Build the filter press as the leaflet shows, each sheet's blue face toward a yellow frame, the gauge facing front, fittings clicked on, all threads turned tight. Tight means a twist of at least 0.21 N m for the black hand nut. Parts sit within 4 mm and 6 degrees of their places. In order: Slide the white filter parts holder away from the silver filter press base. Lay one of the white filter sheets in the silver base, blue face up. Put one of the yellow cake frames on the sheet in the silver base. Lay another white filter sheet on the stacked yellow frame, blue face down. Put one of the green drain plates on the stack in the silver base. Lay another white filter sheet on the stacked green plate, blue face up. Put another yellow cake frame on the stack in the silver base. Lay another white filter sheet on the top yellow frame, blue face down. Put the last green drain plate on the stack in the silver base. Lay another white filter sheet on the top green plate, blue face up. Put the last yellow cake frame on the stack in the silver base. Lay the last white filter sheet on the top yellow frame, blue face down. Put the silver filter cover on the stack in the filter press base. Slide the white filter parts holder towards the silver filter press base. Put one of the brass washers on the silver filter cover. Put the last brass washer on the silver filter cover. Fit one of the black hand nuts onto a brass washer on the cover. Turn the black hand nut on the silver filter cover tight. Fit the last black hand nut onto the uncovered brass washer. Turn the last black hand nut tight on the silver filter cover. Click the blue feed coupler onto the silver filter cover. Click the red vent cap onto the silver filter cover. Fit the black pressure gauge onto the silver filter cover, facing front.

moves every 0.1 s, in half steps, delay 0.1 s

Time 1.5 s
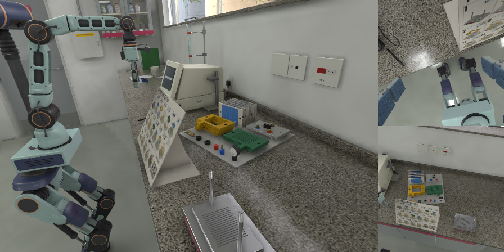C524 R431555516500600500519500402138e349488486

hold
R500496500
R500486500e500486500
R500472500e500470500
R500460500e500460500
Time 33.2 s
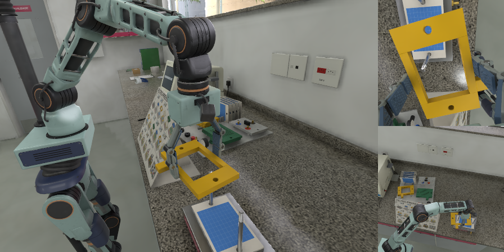C524 R499572352500600505411502454109e440483411

R481518467494520499500
hold
hold
hold
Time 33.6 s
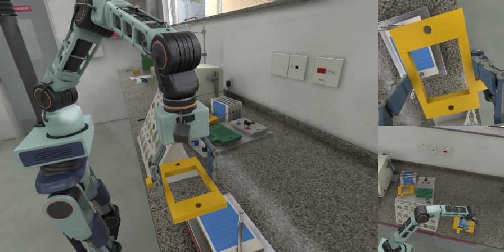C524 R494576344500600500405500469109e440484410

hold
hold
R530500500
R561500499500500502500
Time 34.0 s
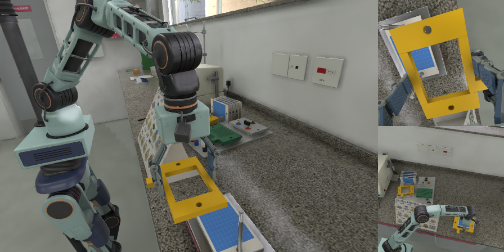C524 R495576344500600500405500469109e440484410

R577502499
R577502497
R561502497500498500500
R541506498
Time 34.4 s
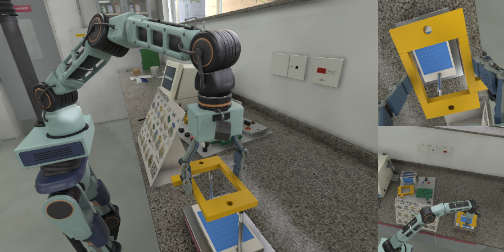C524 R511576344498600500405498469109e448497404

R522512499
R508518501
R500530500
R500542500
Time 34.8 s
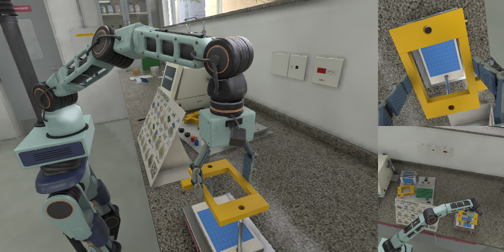C524 R515581344498600500405498468109e451505401

R500564500
R500582500
R498588500
R498584500
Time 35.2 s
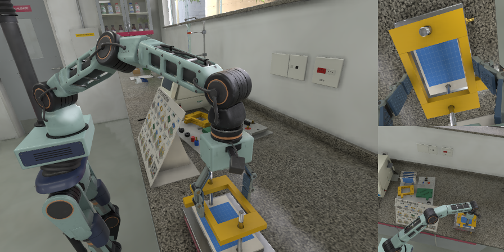C524 R515595344498600501405498468109e452508401

R498564500
R500542500
R498520500
hold
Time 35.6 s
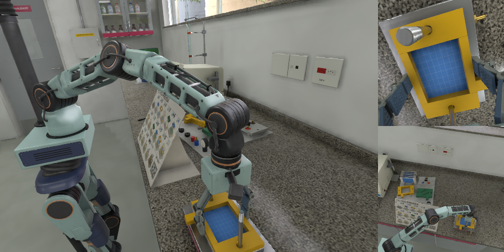C524 R515608344499600500405499468109e454514401

hold
R500502500498500502512
hold
hold
